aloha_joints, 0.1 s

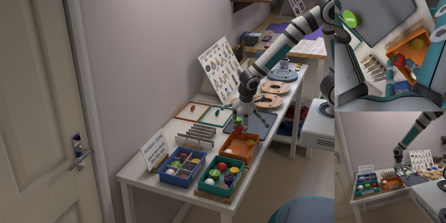R joints -29 7 131 -21 40 -41, 436 146 100, 17 -17 -97, 9 98 -15, 113, tips 0 -119 127, 112 -36 129, 29 41 147, -16 20 156, -112 -36 129. Torso joints 584. Base. Camera -2 1631 988, 43 -77 -47, -89 -46 -6
[-0.512, 0.116, 2.285, -0.365, 0.702, -0.707, 0.72, 0.000, -0.119, 0.127, 0.112, -0.036, 0.129, 0.029, 0.041, 0.147, -0.016, 0.020, 0.156, -0.112, -0.036, 0.129, 0.584, 0.000, 0.000, 0.000]

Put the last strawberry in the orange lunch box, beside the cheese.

[-0.517, 0.143, 2.281, -0.383, 0.694, -0.668, 0.70, 0.000, -0.119, 0.127, 0.112, -0.036, 0.129, 0.026, 0.039, 0.146, -0.012, 0.022, 0.155, -0.112, -0.036, 0.130, 0.584, 0.000, 0.000, 0.000]
